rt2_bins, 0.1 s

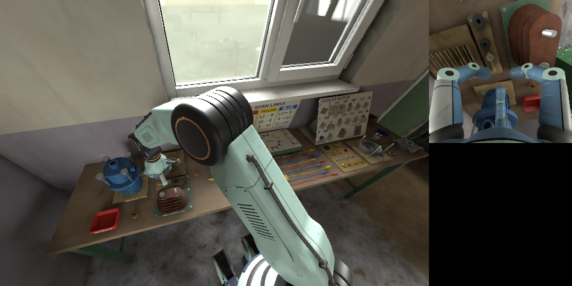R 471 238 839, 0 1 -100, -57 82 0, 35, tips 0 -26 132, 22 13 132, -22 13 132. Base. Head -26 46. Camera 51 175 1428, 63 -30 -72, -44 -90 0

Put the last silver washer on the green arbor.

0 134 126 113 128 128 140 192 128 128 128 128 128 128 128 128 128 128 128 128 128 128
